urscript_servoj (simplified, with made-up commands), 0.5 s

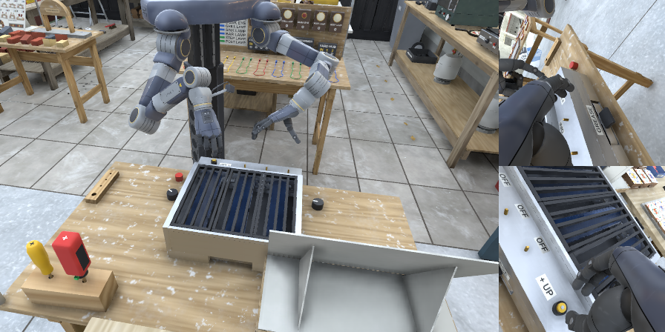R joints 55 45 -61 118 28 -103 37, 460 -242 164, -6 3 -100, 98 -19 -6, 26, tips 15 26 125, 23 67 126, 7 67 125, -10 41 66, -21 39 60. L joints 20 76 -78 68 109 -76 -95, 514 -22 159, 26 -22 -94, 65 76 0, 96, tips 15 31 112, 21 -124 112, 4 -125 114, -12 -125 109, -29 -120 89. Torso joints 581. Base. Camera 1248 -620 761, -66 44 -61, 53 85 4
right: servoj([0.9622, 0.7769, -1.0704, 2.0508, 0.4924, -1.7957, 0.6389])
right: rq_move(185)
right: set_thumb([0.015, 0.026, 0.125])
right: set_index([0.023, 0.067, 0.126])
right: set_middle([0.007, 0.067, 0.125])
right: set_ring([-0.010, 0.041, 0.066])
right: set_little([-0.021, 0.039, 0.060])
left: servoj([0.3460, 1.3257, -1.3547, 1.1783, 1.8987, -1.3218, -1.6576])
left: rq_move(0)
left: set_thumb([0.015, 0.031, 0.112])
left: set_index([0.021, -0.124, 0.112])
left: set_middle([0.004, -0.125, 0.114])
left: set_ring([-0.012, -0.125, 0.109])
left: set_little([-0.029, -0.120, 0.089])
set_torso([0.581])
set_base([0.000, 0.000, 0.0000])

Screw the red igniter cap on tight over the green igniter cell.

right: servoj([1.0184, 0.8251, -1.0138, 2.0444, 0.6952, -1.7454, 0.4008])
right: rq_move(143)
right: set_thumb([0.015, 0.018, 0.125])
right: set_index([0.023, 0.075, 0.126])
right: set_middle([0.007, 0.075, 0.125])
left: set_thumb([0.014, 0.031, 0.112])
left: set_ring([-0.012, -0.125, 0.110])
set_base([0.000, 0.000, -0.0002])
